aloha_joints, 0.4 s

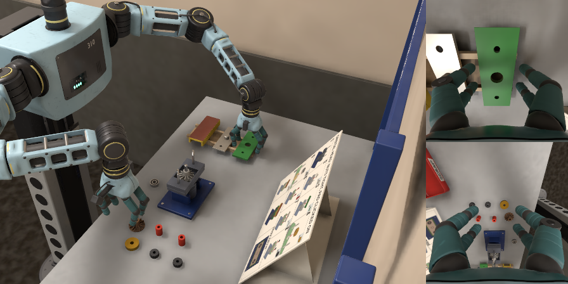R joints 97 70 -97 114 -88 89 44, 430 -294 211, 0 0 -100, -100 0 0, 59, tips 19 -38 131, 19 38 131, -19 37 131, -19 -37 131. L joints 81 44 -108 73 -89 64 29, 536 293 28, 0 0 -100, 100 -1 0, 71, tips 19 44 131, 19 -43 132, -19 -43 131, -19 44 131. Torso joints 782. Base. Camera 936 -879 1035, -32 71 -63, 90 43 1
[1.409, 0.768, -1.888, 1.277, -1.560, 1.124, 0.514, 0.64, 0.019, 0.044, 0.131, 0.019, -0.043, 0.132, -0.019, -0.043, 0.131, -0.019, 0.044, 0.131, 1.695, 1.227, -1.684, 1.994, -1.529, 1.555, 0.766, 0.53, 0.019, -0.038, 0.131, 0.019, 0.038, 0.131, -0.019, 0.037, 0.131, -0.019, -0.037, 0.131, 0.782, 0.000, 0.000, 0.000]

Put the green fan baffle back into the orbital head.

[1.410, 0.769, -1.888, 1.278, -1.560, 1.124, 0.514, 0.36, 0.019, 0.035, 0.131, 0.019, -0.035, 0.132, -0.019, -0.035, 0.131, -0.019, 0.035, 0.131, 1.695, 1.227, -1.684, 1.994, -1.529, 1.555, 0.766, 0.37, 0.019, -0.026, 0.131, 0.019, 0.027, 0.131, -0.019, 0.027, 0.131, -0.019, -0.027, 0.131, 0.782, 0.000, 0.000, 0.000]
